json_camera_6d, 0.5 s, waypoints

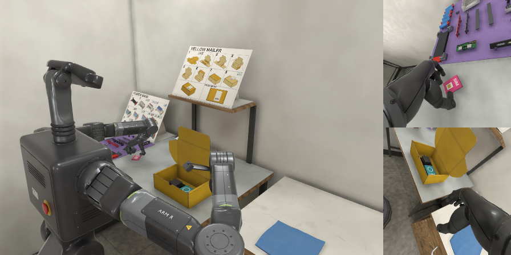R 84 251 969, 0 94 34, 10 -34 94, 68, tips 15 5 125, 21 88 126, 4 89 126, -12 89 122, -27 89 109. L -325 164 1604, 0 94 34, 98 7 -17, 29, tips 16 -16 107, 16 -78 107, 6 -43 75, -10 -40 67, -22 -39 59. Base. Camera 720, 0 -94 -34
{"right": {"position": [0.084, 0.251, 0.969], "rotation": [-0.995, -0.033, 0.099, 0.105, -0.336, 0.936], "gripper": 0.068, "thumb": [0.015, 0.005, 0.125], "index": [0.021, 0.088, 0.126], "middle": [0.004, 0.089, 0.126], "ring": [-0.012, 0.089, 0.122], "little": [-0.027, 0.089, 0.109]}, "left": {"position": [-0.325, 0.164, 1.604], "rotation": [0.186, -0.335, 0.924, 0.983, 0.067, -0.173], "gripper": 0.029, "thumb": [0.016, -0.016, 0.107], "index": [0.016, -0.078, 0.107], "middle": [0.006, -0.043, 0.075], "ring": [-0.010, -0.040, 0.067], "little": [-0.022, -0.039, 0.059]}, "base": [0.000, 0.000, 0.000]}

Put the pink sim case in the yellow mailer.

{"right": {"position": [0.084, 0.251, 0.969], "rotation": [-0.995, -0.033, 0.099, 0.105, -0.337, 0.936], "gripper": 0.068, "thumb": [0.015, 0.005, 0.125], "index": [0.021, 0.088, 0.126], "middle": [0.004, 0.089, 0.126], "ring": [-0.012, 0.088, 0.122], "little": [-0.027, 0.091, 0.109]}, "left": {"position": [-0.326, 0.186, 1.611], "rotation": [0.175, -0.336, 0.926, 0.985, 0.063, -0.163], "gripper": 0.029, "thumb": [0.016, -0.017, 0.107], "index": [0.016, -0.076, 0.107], "middle": [0.007, -0.043, 0.074], "ring": [-0.010, -0.040, 0.066], "little": [-0.021, -0.039, 0.060]}, "base": [0.000, 0.000, 0.000]}
